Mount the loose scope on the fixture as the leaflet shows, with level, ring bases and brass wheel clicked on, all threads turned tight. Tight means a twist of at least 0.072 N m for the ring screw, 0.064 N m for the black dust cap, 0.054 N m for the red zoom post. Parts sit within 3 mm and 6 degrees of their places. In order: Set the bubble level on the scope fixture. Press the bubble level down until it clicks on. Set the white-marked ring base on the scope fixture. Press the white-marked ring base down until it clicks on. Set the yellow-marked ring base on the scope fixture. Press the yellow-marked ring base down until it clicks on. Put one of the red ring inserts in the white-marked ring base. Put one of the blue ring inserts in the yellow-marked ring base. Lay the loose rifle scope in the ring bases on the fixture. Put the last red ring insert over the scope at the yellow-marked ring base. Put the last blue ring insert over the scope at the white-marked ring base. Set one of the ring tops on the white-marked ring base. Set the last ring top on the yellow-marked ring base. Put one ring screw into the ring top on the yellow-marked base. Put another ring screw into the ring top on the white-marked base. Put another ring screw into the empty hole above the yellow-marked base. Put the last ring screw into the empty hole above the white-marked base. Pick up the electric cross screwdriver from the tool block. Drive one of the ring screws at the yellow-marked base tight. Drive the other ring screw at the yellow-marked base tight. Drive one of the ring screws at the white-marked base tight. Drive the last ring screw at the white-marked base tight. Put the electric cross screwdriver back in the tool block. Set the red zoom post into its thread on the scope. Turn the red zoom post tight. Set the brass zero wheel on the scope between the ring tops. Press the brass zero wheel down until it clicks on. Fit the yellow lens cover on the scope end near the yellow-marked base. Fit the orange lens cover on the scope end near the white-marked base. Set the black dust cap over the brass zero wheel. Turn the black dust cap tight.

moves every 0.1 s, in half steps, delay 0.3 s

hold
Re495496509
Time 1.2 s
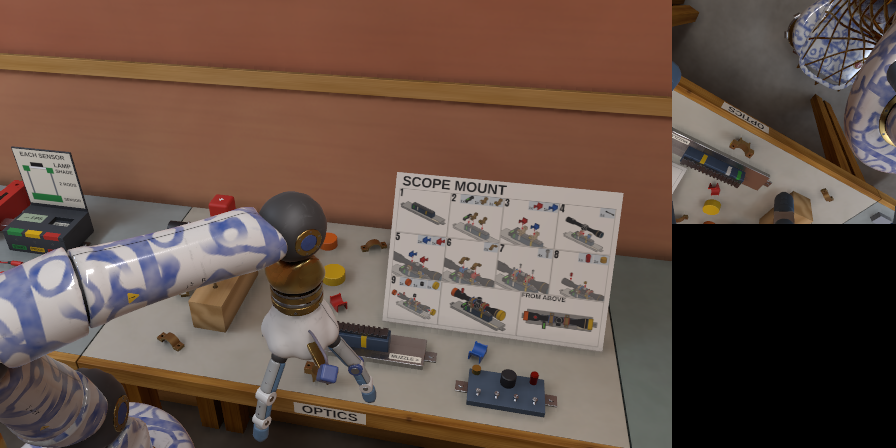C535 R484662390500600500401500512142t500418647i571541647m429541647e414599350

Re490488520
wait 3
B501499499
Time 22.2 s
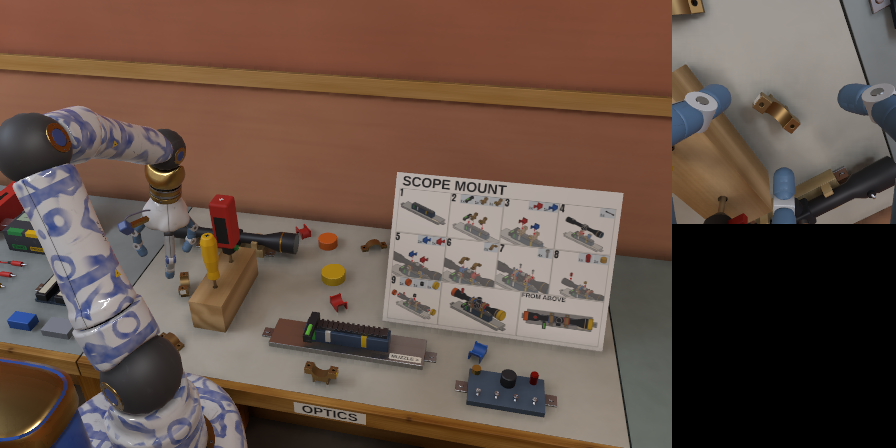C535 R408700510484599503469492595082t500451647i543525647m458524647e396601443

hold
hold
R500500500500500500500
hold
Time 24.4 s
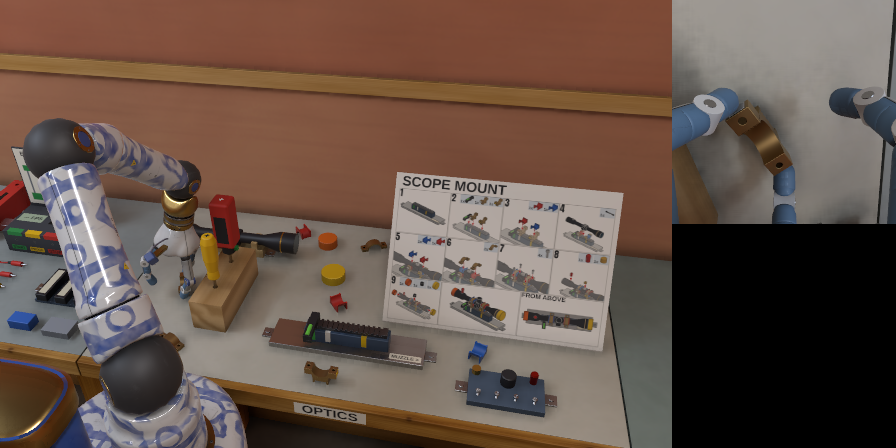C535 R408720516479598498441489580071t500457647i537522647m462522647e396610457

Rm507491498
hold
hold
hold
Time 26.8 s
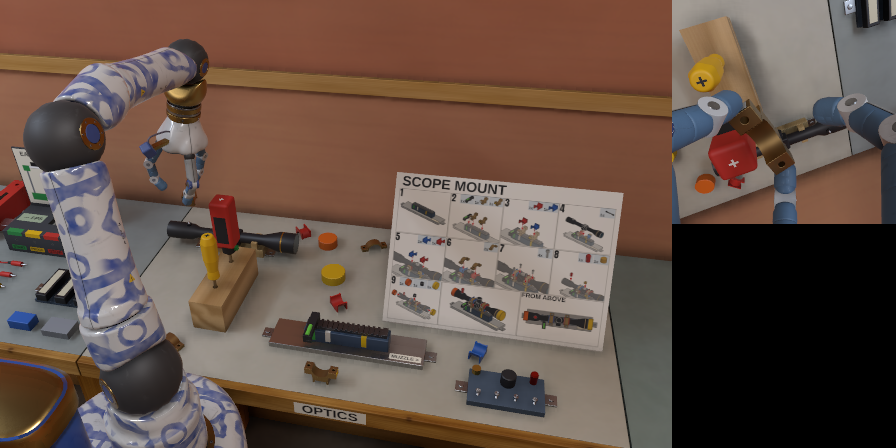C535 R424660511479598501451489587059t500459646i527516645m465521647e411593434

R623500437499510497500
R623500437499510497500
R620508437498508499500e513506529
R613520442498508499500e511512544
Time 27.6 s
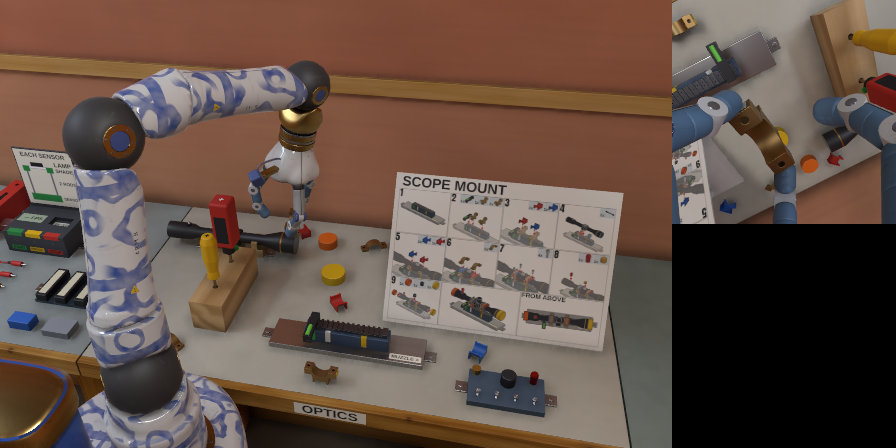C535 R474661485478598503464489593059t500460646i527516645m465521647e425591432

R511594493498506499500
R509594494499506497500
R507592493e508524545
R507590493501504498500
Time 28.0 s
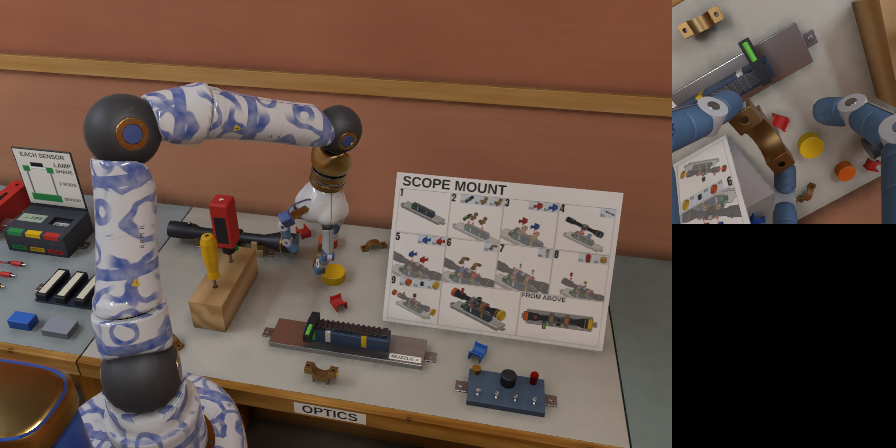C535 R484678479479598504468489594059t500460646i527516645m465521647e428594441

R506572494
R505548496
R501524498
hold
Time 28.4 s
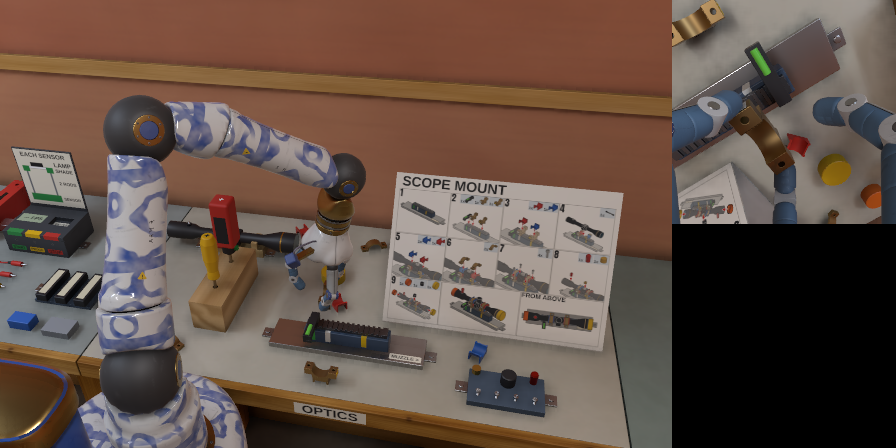C535 R485696478480598504471490595059t500460646i527516645m465521647e430599451

hold
hold
hold
R500506500500504504500
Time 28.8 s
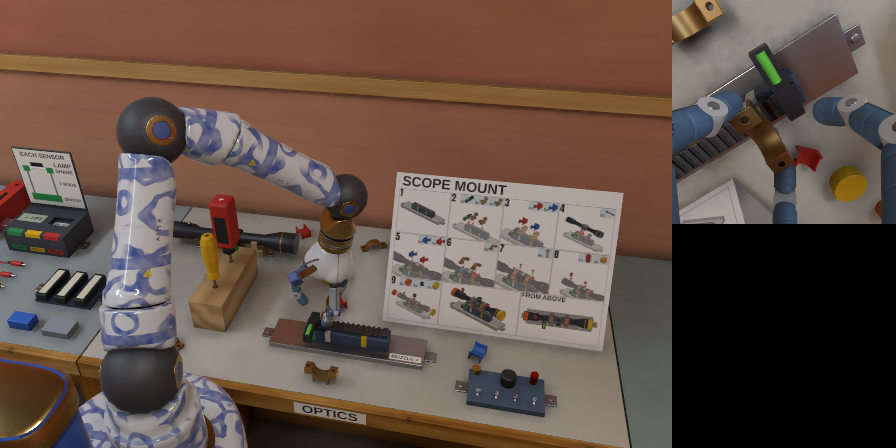C535 R486705477480598504472490595059t500460646i527516645m465521647e432601454

R500512500499506509500
R502514501
R503512499
R499510497
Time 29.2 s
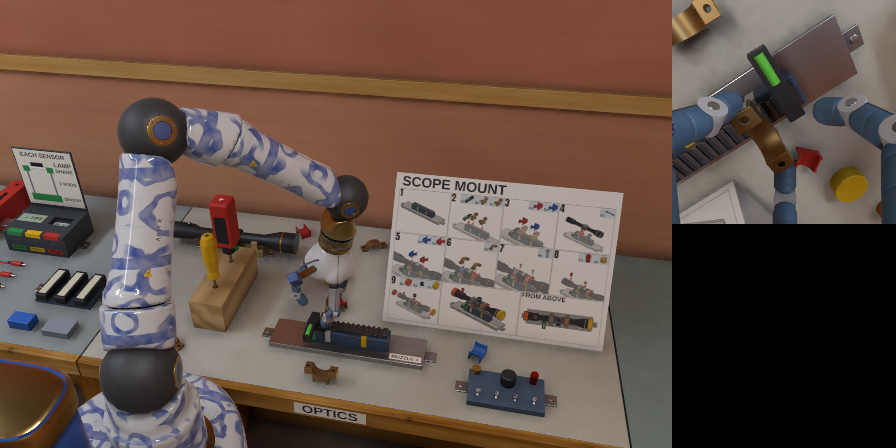C535 R485706477478597505474490596059t500460646i527516645m465521647e433602454

R500508500
R500504500
hold
hold
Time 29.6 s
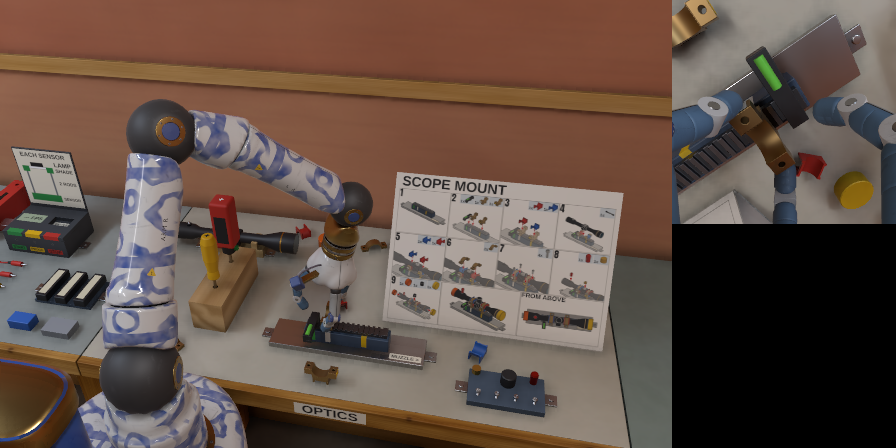C535 R486708477476597505475489596059t500460646i527516645m465522647e435603456

Rt500503500m504495499
Rt500499500m501500500
Ri501501500m499500500
Rt500499500i502501500m498501500
Rt500498500i503502500m497501500
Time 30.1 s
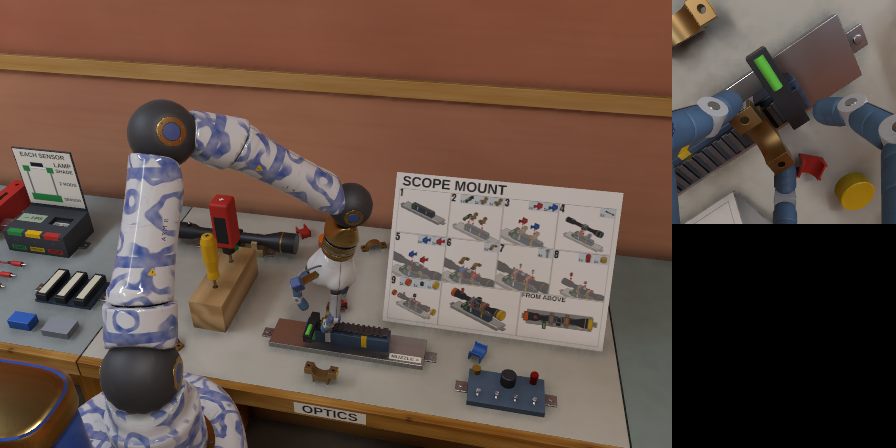C535 R486709477477597505475489596059t500459646i527516645m465522647e435603456

Rt500497500i503502500m497501500
Rt500493500i511506501m494502500
Rt500495500i511506501m496501500
Rt500497500i510505501
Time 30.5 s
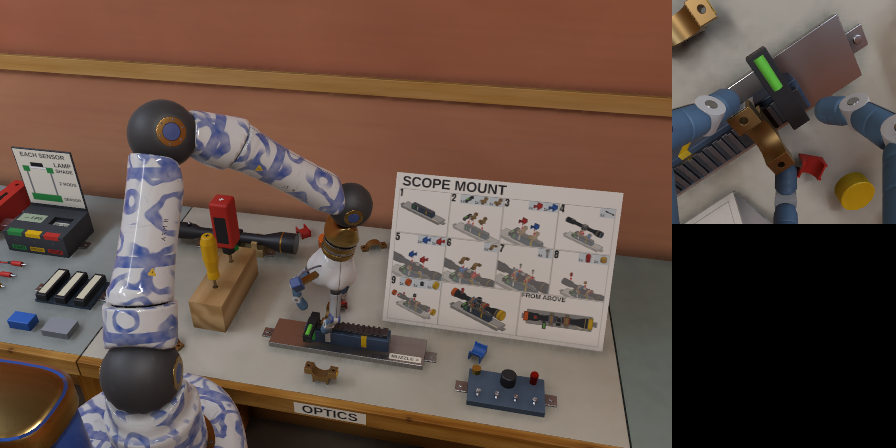C535 R486709477477597505475489596063t500457647i528517645m463523647e435603456

Ri505503501
hold
R497500501
hold
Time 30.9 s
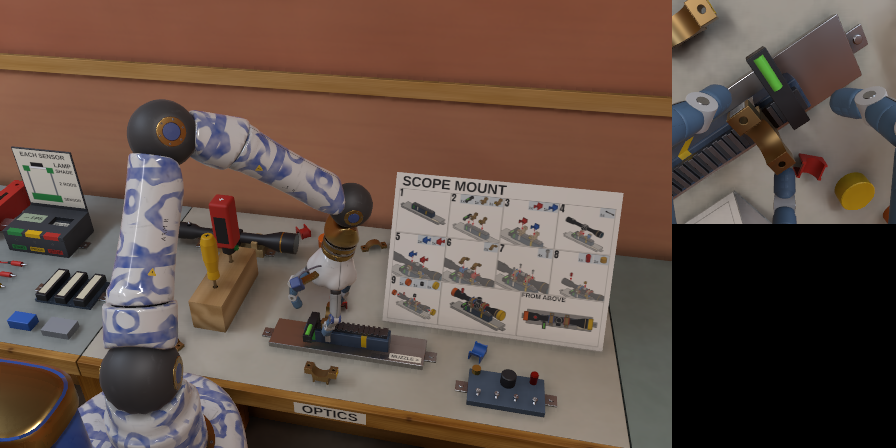C535 R486709477476597505475489596078t500452647i539522646m459524647e435603456

R497498501
hold
R497500501
R497500501
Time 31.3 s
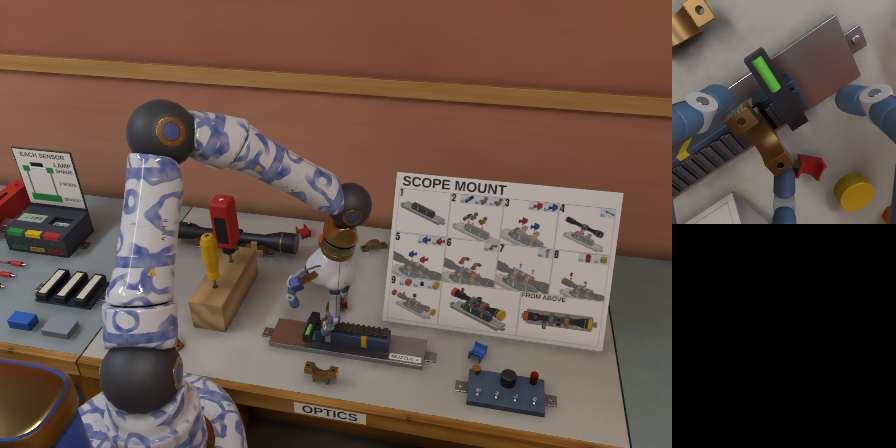C535 R485709477477597505475489596080t500452647i541524647m459524647e434603456

hold
hold
hold
R500486500
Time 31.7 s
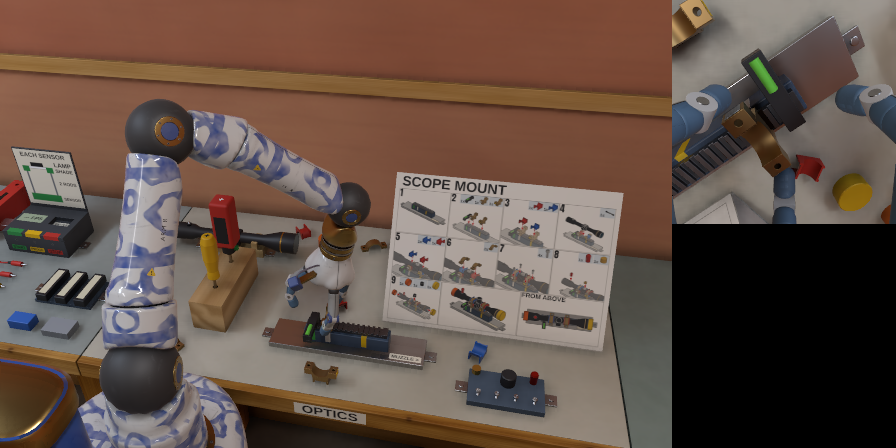C535 R485709477477597505475489596080t500452647i541524647m459524647e434603456

R499472497
R497472493499500497500e482488484
R493480489498502492500
R486488473495500478500
R483494459492500467500
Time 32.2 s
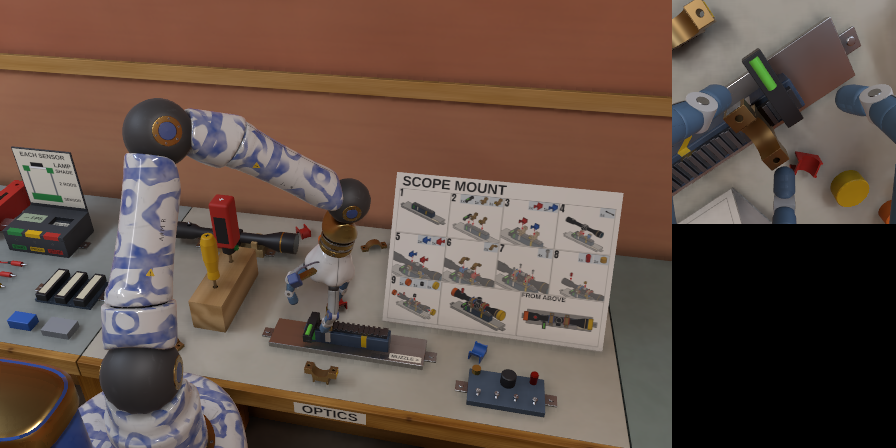C535 R485706477477597505475489596080t500452647i541524647m459524647e433602454

R482506461493500470500
R488520474494500480500
R496528488496500488500
R499530497
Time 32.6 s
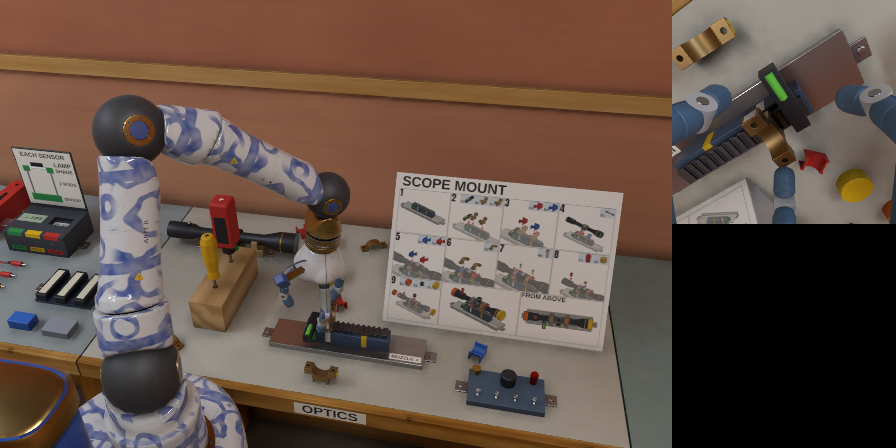C535 R483703472491600502474496596080t500452647i541524647m459524647e425597446

R500524500
R501518498
R498512499
R498510499
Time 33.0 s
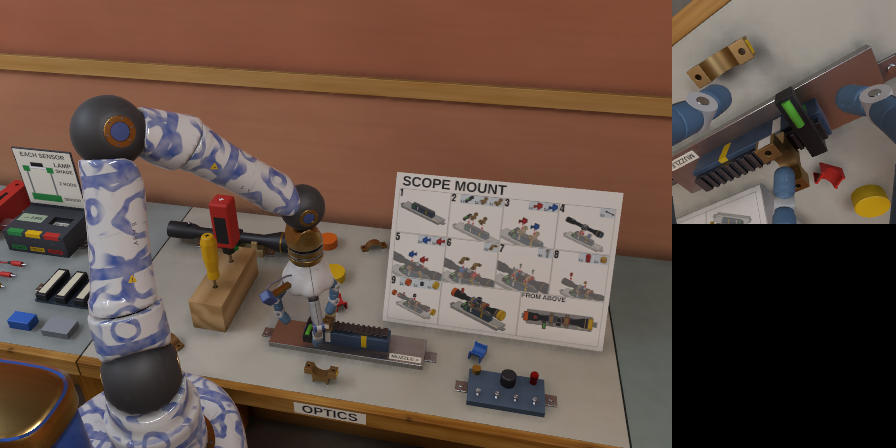C535 R481708468501600499474501597080t500452647i541524647m459524647e421596444

R500514500
R498516499e502510520
hold
R497512501
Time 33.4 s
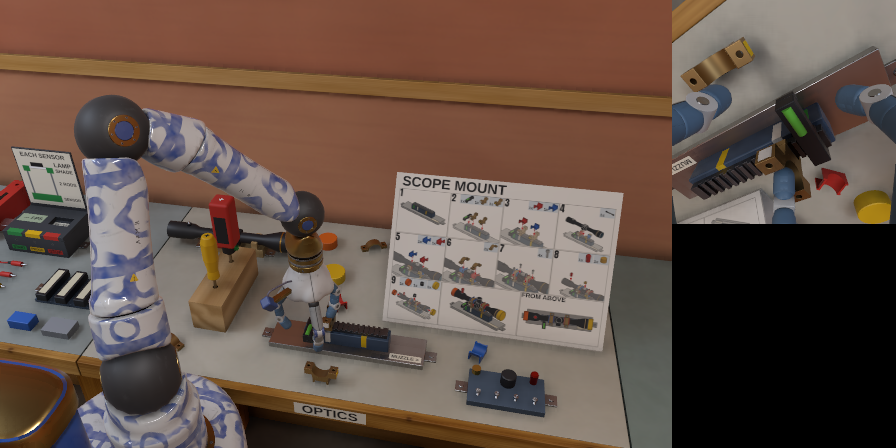C535 R482710468502600500474501597080t500452647i541524647m459524646e422596445

Rm499500502
Rm498500503
R498508499t500499500i501501500m497501503
R498496499
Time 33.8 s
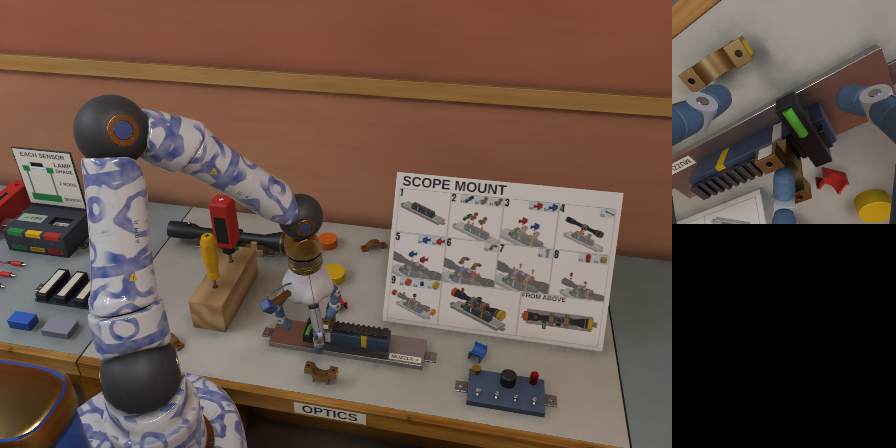C535 R482711468503600501474500597079t500452647i541524647m459524645e422596445

R498478499494504506500m496502503
R501448491491516504500i501500500
R503426480487528502500m500501500e466496486
R507438462486534501500m502499499
R511466448486536501500
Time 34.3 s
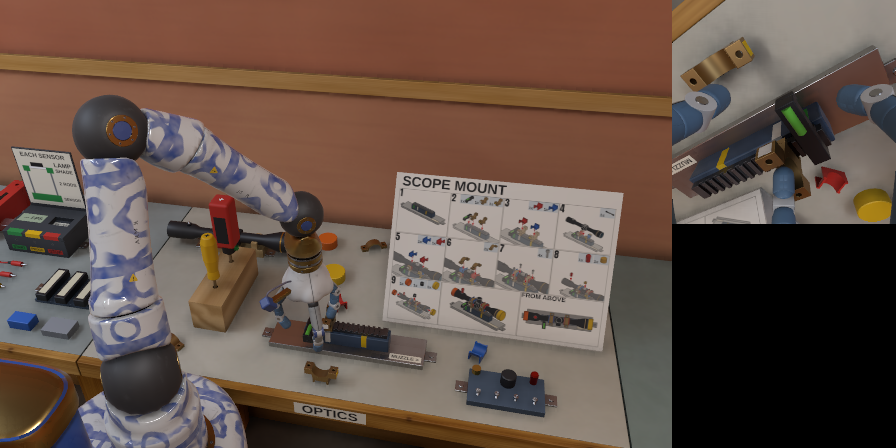C535 R481710468502600500474500597081t500451647i542524647m458524647e421596444

R512492442486534501500
R511512443486534501500
R511544455487536502500
R507566469487536502500
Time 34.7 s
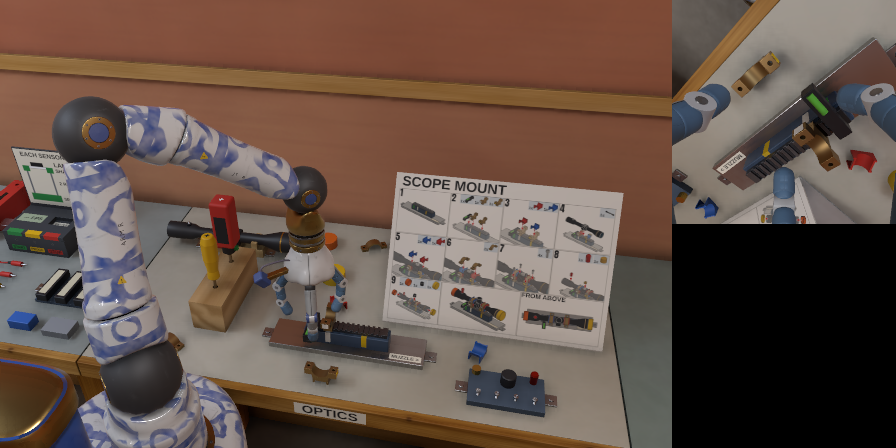C535 R483698460500600491497509600082t500451647i542524647m458525647e416596442

R503562483489526503500e526536565
R501542494495514501500e518528544
R501520498
R500506500
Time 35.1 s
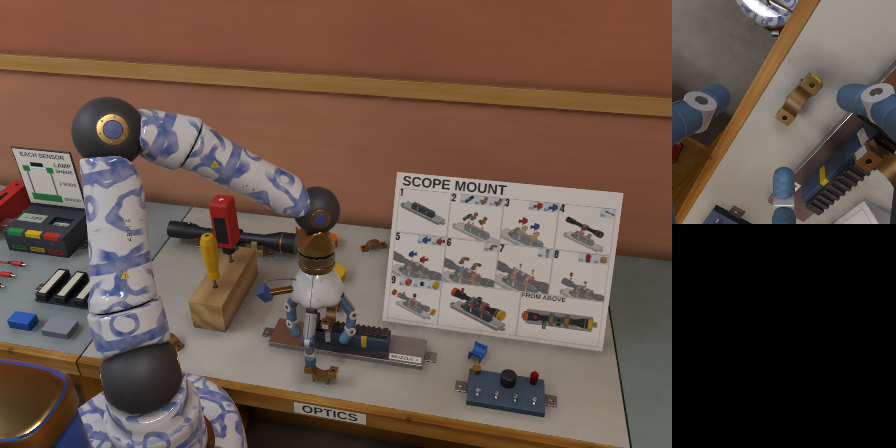C535 R485705450496598482523518596081t500451647i542524647m458524647e419600452

R499500502500500500500
hold
R500502500
R501508498
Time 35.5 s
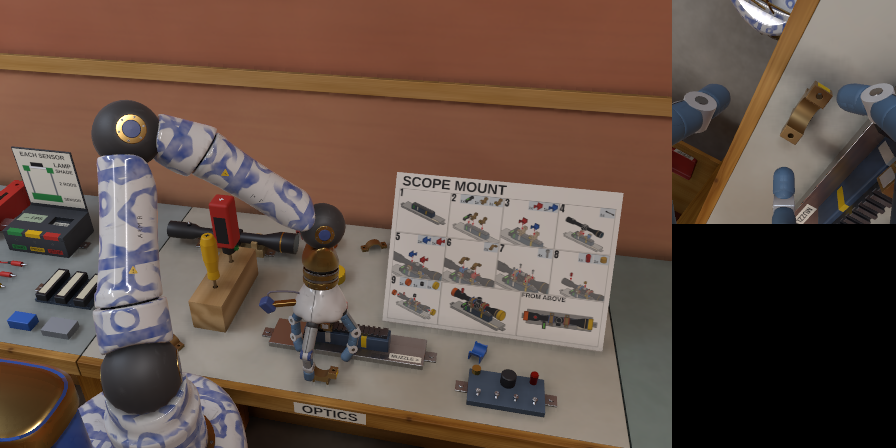C535 R485711450494598480529521594081t500451647i542524647m458524647e422604458

R499518497500498500500
R499530495
R497536493
R499532495
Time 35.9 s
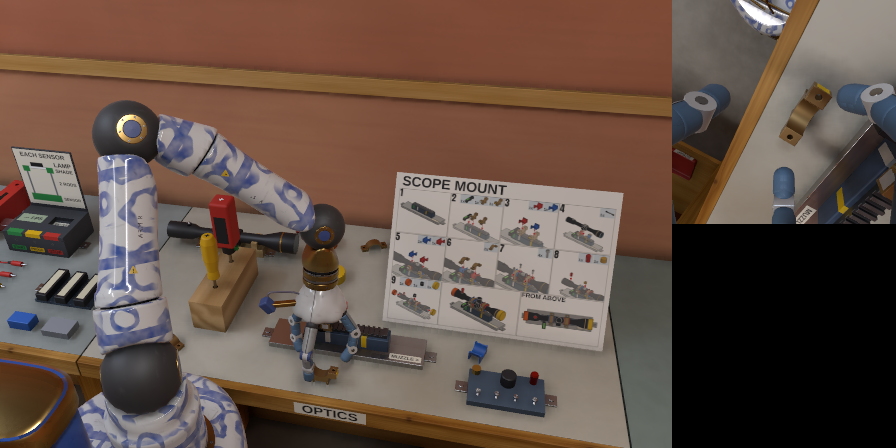C535 R485712450494598480529521593081t500451647i542524647m458524647e422604458

R499522495
R499512497
hold
hold
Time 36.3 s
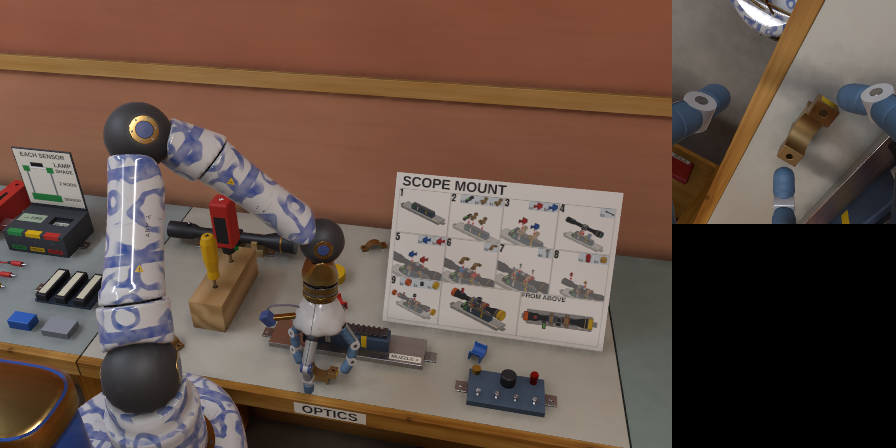C535 R484718448494598479528521594081t500451647i542524647m458524647e425606461

hold
Rt500506500i495497500m505497500
Rt500511500i490495500m510495500
Rt500503500i496498500m503498500
Rt500506499i492495498m508495498
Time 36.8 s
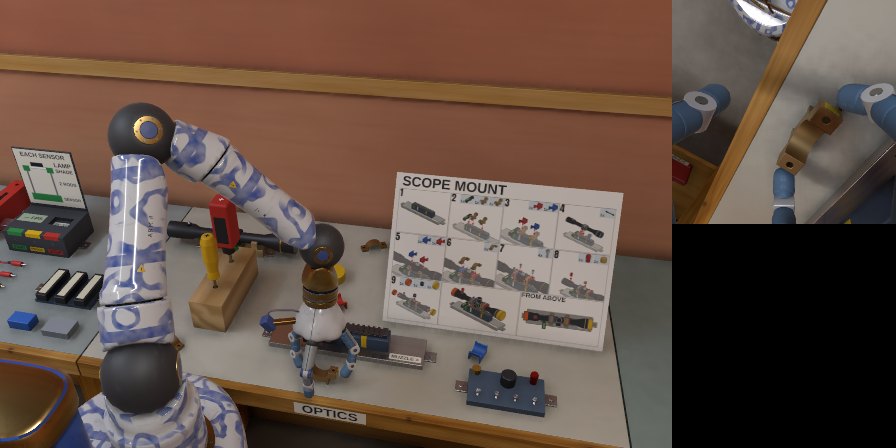C535 R484720448494598480528521594081t500451647i542524647m458524647e426606461

Rt500508498i488493497m512493497
Rt500509498i487493497m513493497
Ri488495498
hold
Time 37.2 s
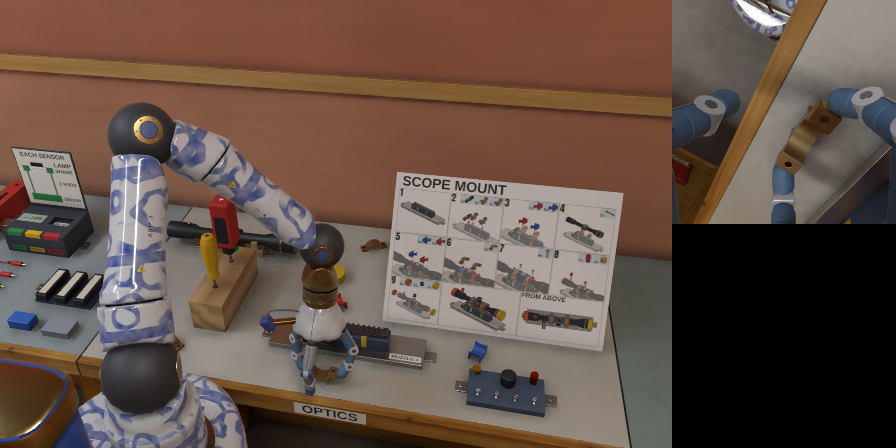C535 R484720448494598480528521594066t500459646i536520646m464520647e426606461

hold
hold
hold
hold
hold
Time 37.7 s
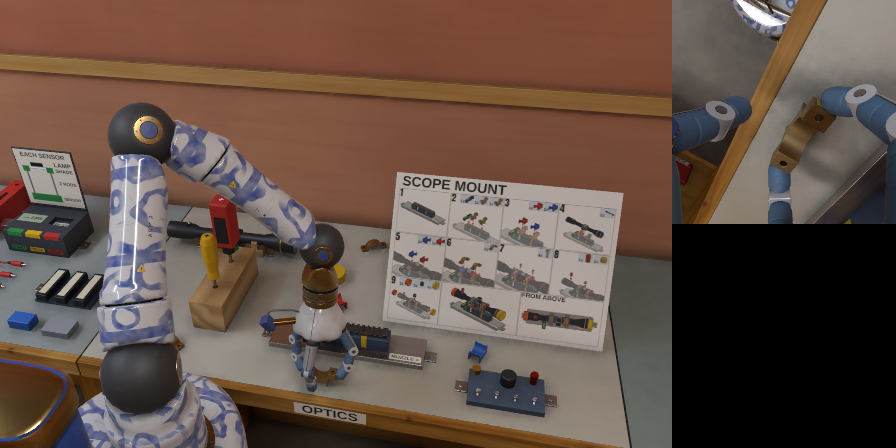C535 R484720448494598480528521594058t500466645i535516646m464516646e426606461

hold
R500482500502502501500
R500462500500508500500
R502436501500530500500e474488484
R506420506500552500500e475496494
R517418522500572500500e488508512
R529430537500584500500e509522531
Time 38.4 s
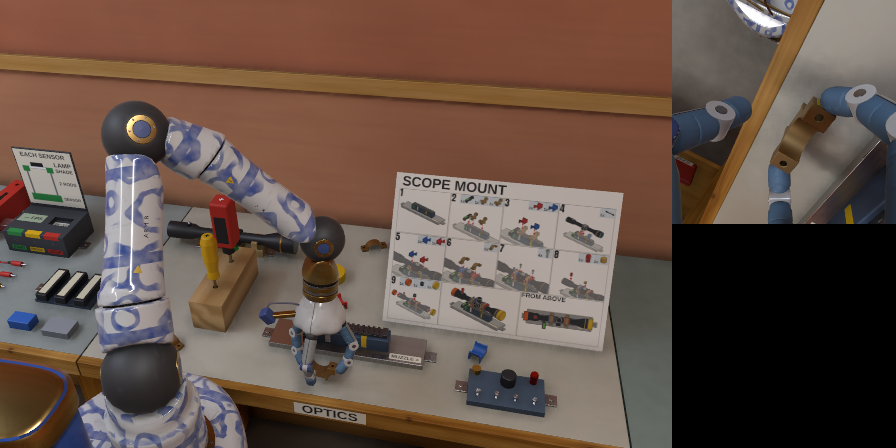C535 R484716448493598480530521593058t500466645i535516646m464516646e424605459

R540454550499590502500e530536547
R546474559499590502500e544546550
R551490566500590500500e550550549
R553500570500588500500e550550545
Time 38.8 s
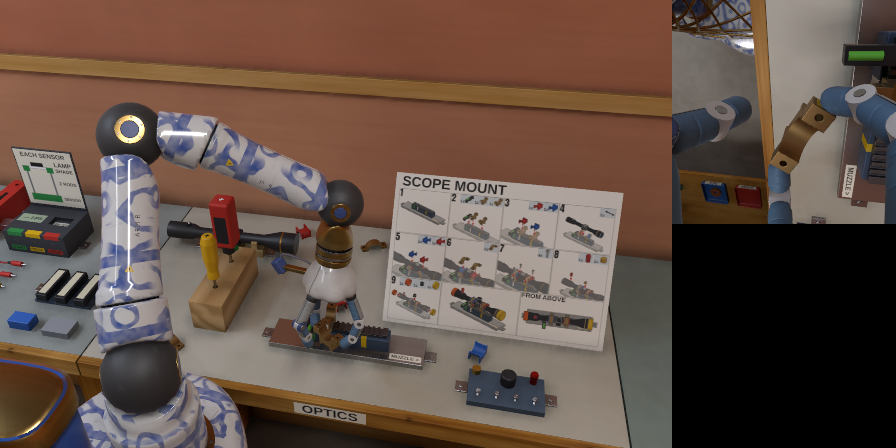C535 R488699454485598487576520562058t500467645i535516646m464516646e422606461

R547518561502580501500e547548538
R538532549503568499500e537544532
R523538528503546499500
R508536510503524499500
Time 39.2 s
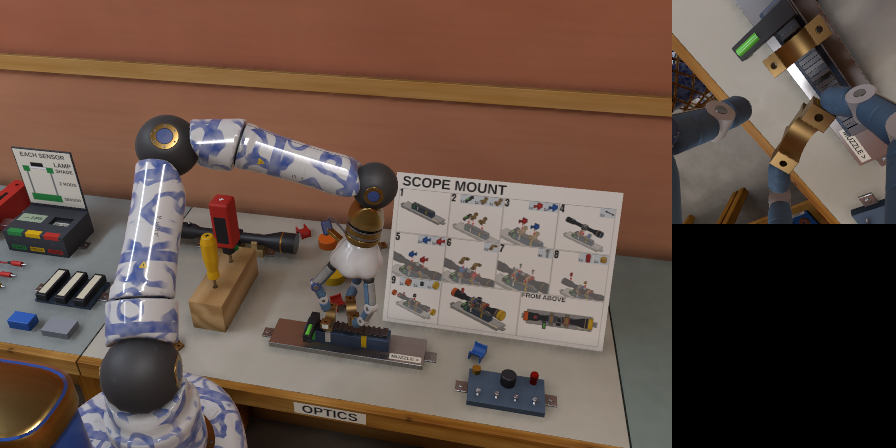C535 R499697468480598497598520505058t500467645i535516646m464516646e431616471

R502524501
R500508500500502500500
hold
hold
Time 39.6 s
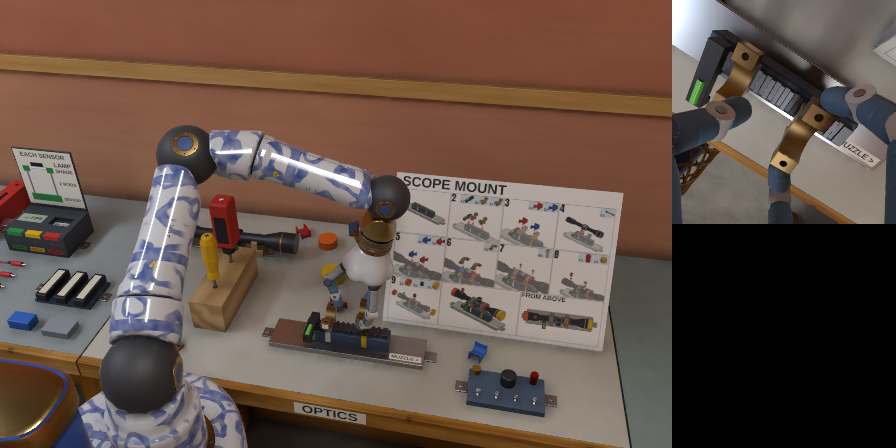C535 R503704473480598504595521477058t500467645i535516646m464516646e437623476

R504508498505502496500
R507516497507502493500
R505518499
R502514501
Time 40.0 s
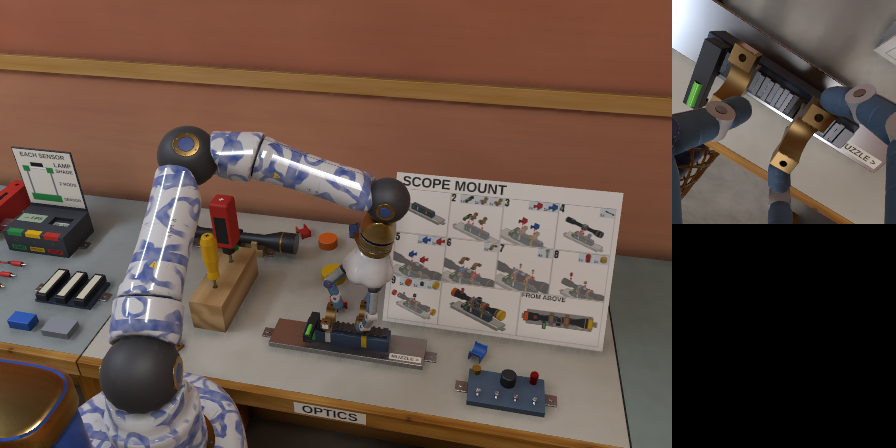C535 R503705473480598505595520477058t500467645i535516646m464516646e437624477

R500510500
R500508500
hold
R500502500
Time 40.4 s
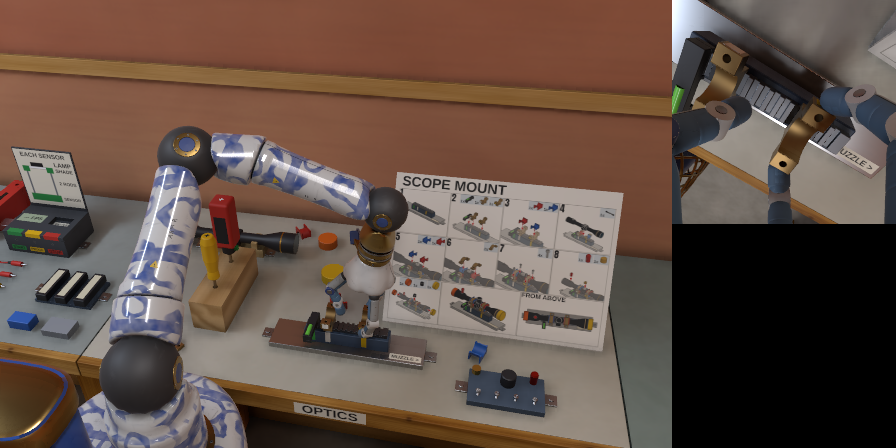C535 R504708473483598507595518476058t500467645i535516646m464516646e437624477

hold
hold
Ri490498498m511498498
Rt500497501i494500499m507500499
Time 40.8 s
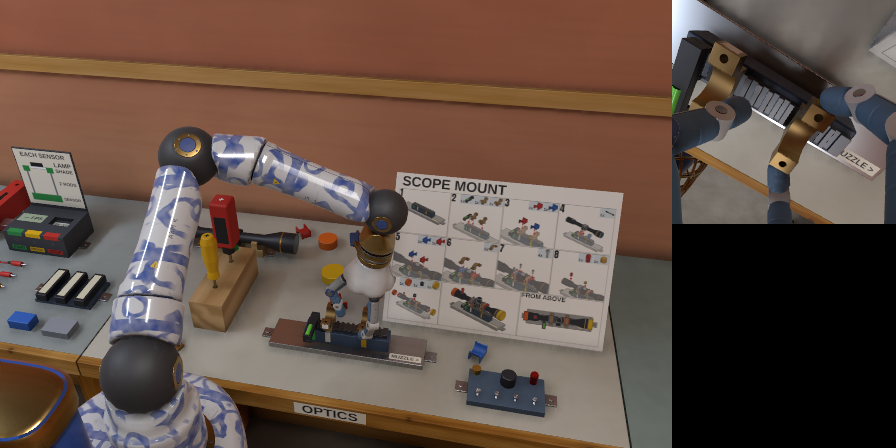C535 R504709473483598507595518476058t500467645i535515646m464515646e437624477

Rt500490502i501504500m499504500
Rt500486502i506507501m494507501
Ri506508501m494508501
Ri505507500m495507500
Ri502503500m498503500
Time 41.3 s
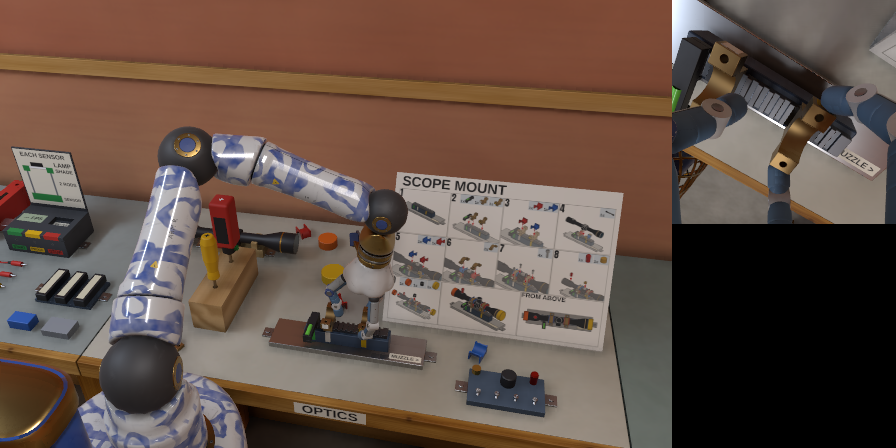C535 R504709473483598507595518476064t500461646i537517646m463517646e437624477

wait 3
R497498501
hold
R497498501
R497500501
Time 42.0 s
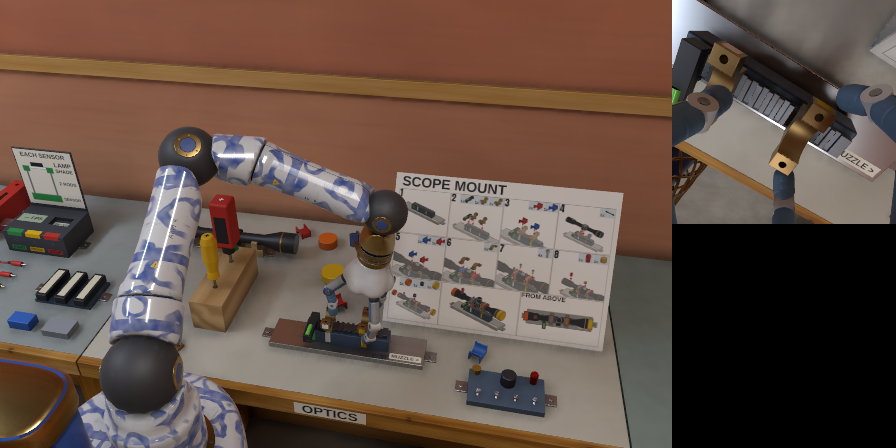C535 R504709473483598507595518476080t500452647i542524647m458524647e437624477

R497500501
hold
hold
R500484500
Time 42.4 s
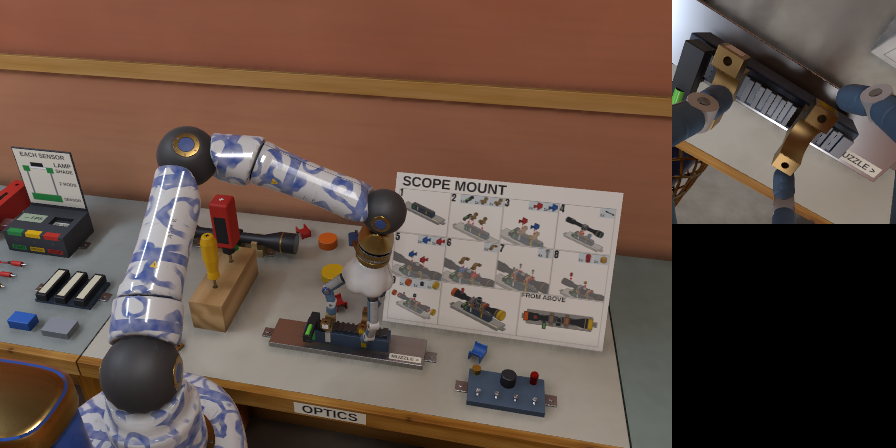C535 R503709473483598507595518476080t500452647i542524647m458524647e436624477

R500470500e491492495
R500468504499504497500e485494498
R503478514497510493500
R508488533492518486500
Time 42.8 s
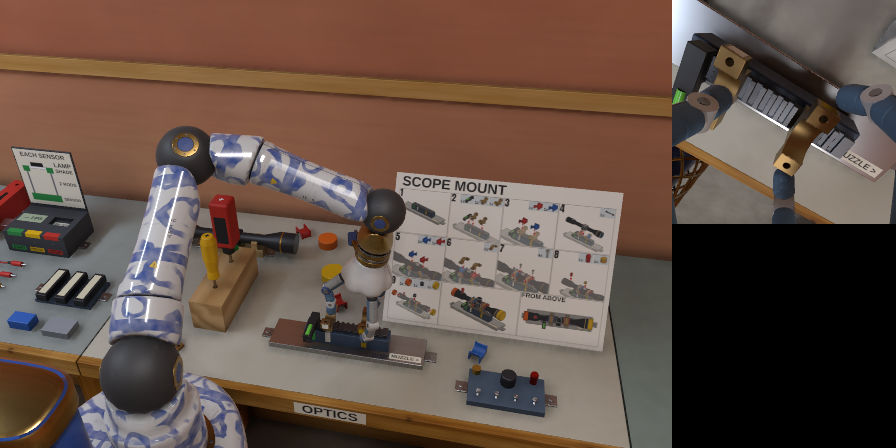C535 R503708473483598507595518476080t500452647i542524647m458524647e436623476

R511498547489526479500
R510508546491526480500
R506518532494518487500
R505526515497510493500e488528516
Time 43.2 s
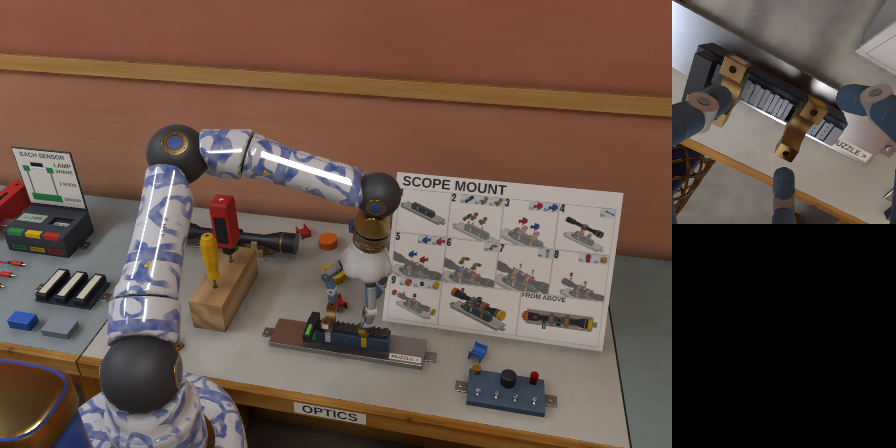C535 R504703476489599506594512469080t500452647i542524647m458524647e432624477

R501528505
R500524500
R500518500
R500512500
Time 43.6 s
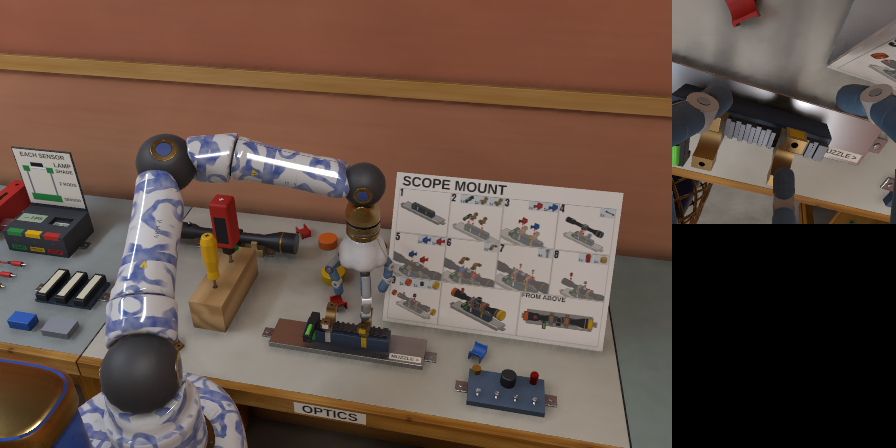C535 R506706483500600501590501456080t500452647i542524647m458524647e426630481

R500514500
R500516500
R499518502
Rm500500502
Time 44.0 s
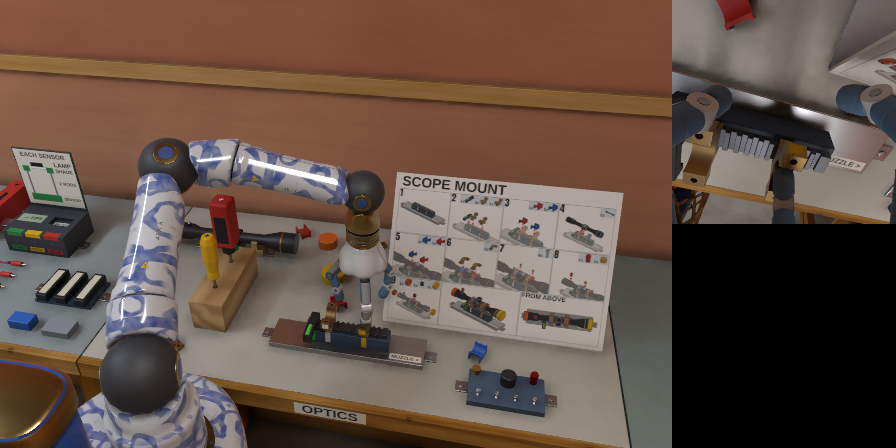C535 R506709483500600501590500456080t500452647i542524647m458524646e426632482

hold
R501516503m500500503
hold
Rm500501504
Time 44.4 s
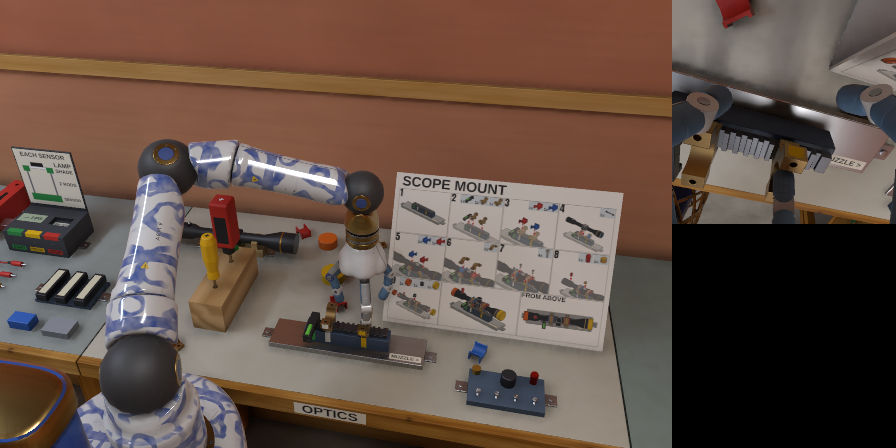C535 R506710483500600499590499455080t500452647i542524647m458524645e426632483

R499520502
R499524502
Rm499501504
hold
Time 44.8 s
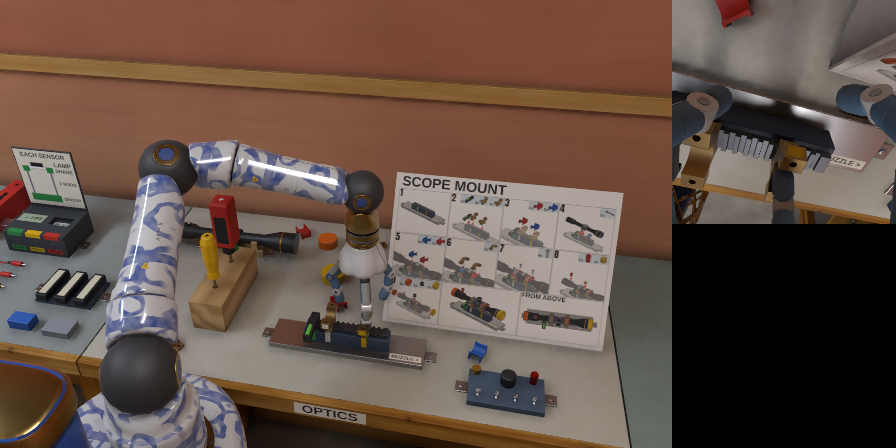C535 R506710483500600498590499455080t500452647i542524647m458524645e426633483

hold
R499508502508498502500t500506500i495497500m505497502
R499486502508496502500t500511500i490494500m509495501
R499448502502492501500t500512500i490494500m511494500e494476487
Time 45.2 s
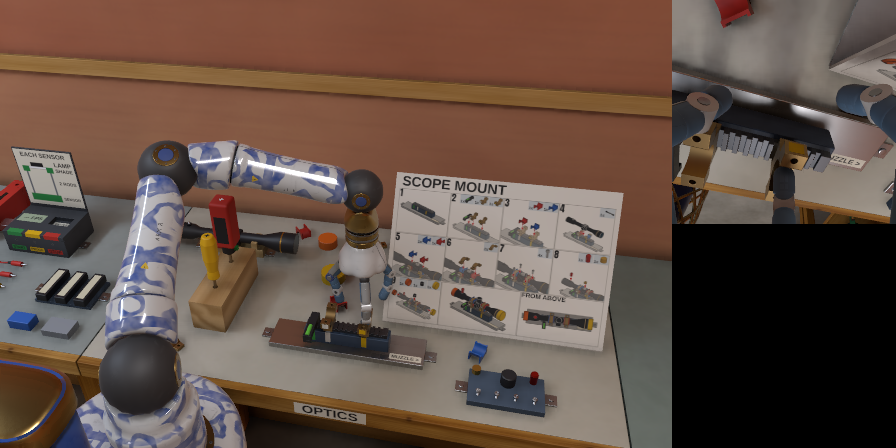C535 R506710483501600497590498456079t500452647i542524647m460523646e426633483

R496414500494488499500t500512500i489494500m511493499e487474487
R478428501489484498500t500511500i489494500m507496499e470480488
R463460503489486498500t500506500i495497500m505497500
R466484514489488498500t500504500i495497500m505497500
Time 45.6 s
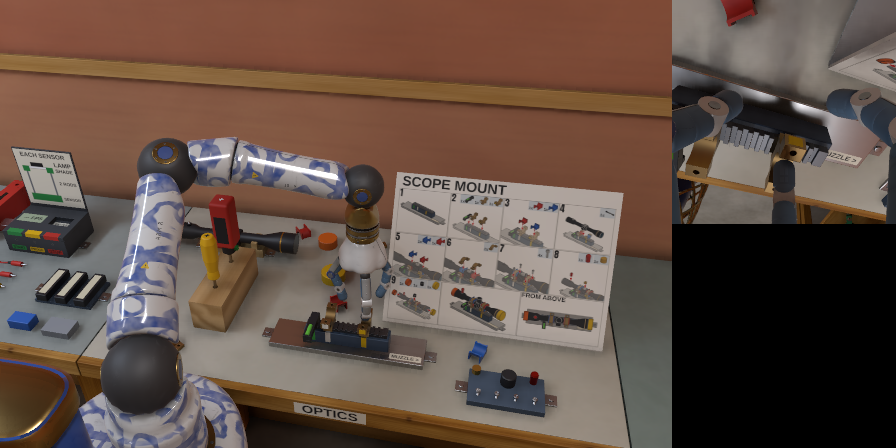C535 R506706483500600497591498458061t500462647i534520647m467519647e425631482

R481498528489488498500t500509497i489493496m512493496
R486516557483482497500t500502500i498499500m502499500
R480534579477476495500
R477566573476474493500e478570531
